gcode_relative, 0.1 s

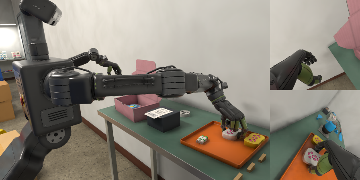R 612 -433 21, -1 0 -100, 7 -100 0, 49, tips 15 13 125, 24 78 126, 6 78 126, -10 40 66, -22 39 60. L 541 373 166, 18 1 -98, -98 -6 -18, 50, tips 15 -15 124, 21 -79 125, 4 -80 125, -12 -80 122, -27 -82 109. Base. Camera -125 -833 435, 54 80 -26, 81 -58 -8

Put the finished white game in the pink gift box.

T1 G91 G1 X0.0 Y0.0 Z0.0 A0.0 B0.0 C0.0 S33.9
T1 M100 (thumb) 0.4 7.9 -1.4
T1 M100 (index) -0.4 -0.1 -0.9
T1 M100 (middle) -0.1 -3.9 -1.0
T1 M100 (ring) 0.1 -0.8 -1.4
T1 M100 (little) 0.4 0.0 -1.0
T2 G91 G1 X0.0 Y0.0 Z0.0 A0.0 B0.0 C0.0 S49.5
